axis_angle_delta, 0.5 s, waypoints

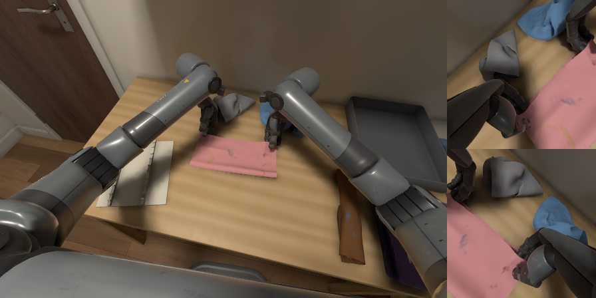R 547 -89 32, -56 6 -82, 83 7 -56, 20, tips 17 29 123, 25 64 125, 6 67 126, -14 64 121. L 565 130 33, -57 4 -82, -79 22 57, 18, tips 17 -29 124, 25 -64 125, 6 -64 125, -14 -64 121. Base. Head 8 55. Camera 122 10 579, 57 8 -82, 14 -99 0

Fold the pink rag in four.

right position: 0.7 -0.2 1.7; rotation: -0.18 -0.98 -0.01 3.1; gripper: 1.8; thumb: 0.0 -0.1 0.0; index: 0.0 0.0 0.0; middle: 0.0 -0.2 -0.1; ring: 0.0 0.0 0.0
left position: 0.7 0.1 1.7; rotation: -0.02 -1.00 0.00 3.0; gripper: 1.8; thumb: 0.0 0.1 0.0; index: 0.0 0.0 0.0; middle: 0.0 0.0 -0.1; ring: 0.0 0.0 0.0
